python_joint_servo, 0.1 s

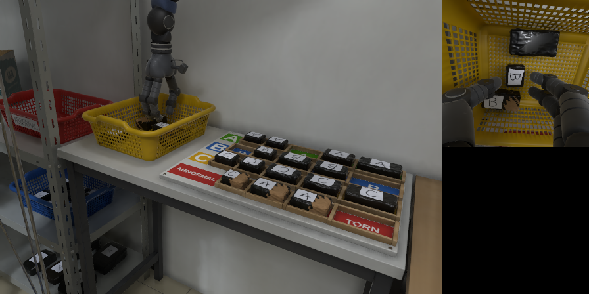R joints 79 23 -112 106 -67 -17 -15, 613 -36 71, 0 0 -100, -99 -12 0, 50, tips 0 -37 177, 15 36 179, -15 36 178. Torso joints 889. Base. Camera -123 -772 398, 76 52 -39, 59 -81 5
arm.servo_j([1.386, 0.408, -1.957, 1.856, -1.175, -0.292, -0.269])
arm.gripper.move(0.050)
arm.move_thumb(0.000, -0.037, 0.177)
arm.move_index(0.015, 0.036, 0.179)
arm.move_middle(-0.015, 0.036, 0.178)
torso.move(0.889)
base.move(0.000, 0.000, 0.000)

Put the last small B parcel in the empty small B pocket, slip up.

arm.servo_j([1.381, 0.407, -1.958, 1.851, -1.172, -0.296, -0.268])
arm.gripper.move(0.051)
arm.move_index(0.015, 0.036, 0.178)
